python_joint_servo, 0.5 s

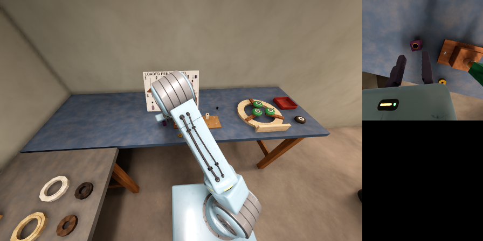R joints -41 42 -23 106 54 19 123, 591 239 898, 38 17 -91, 40 -92 0, 36. Torso joints 521. Camera 19 180 1507, 67 -5 -74, -7 -100 0
arm.servo_j([-0.711, 0.735, -0.406, 1.853, 0.948, 0.338, 2.150])
arm.gripper.move(0.036)
torso.move(0.521)

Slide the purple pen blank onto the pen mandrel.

arm.servo_j([-0.681, 0.793, -0.364, 1.814, 0.996, 0.303, 2.135])
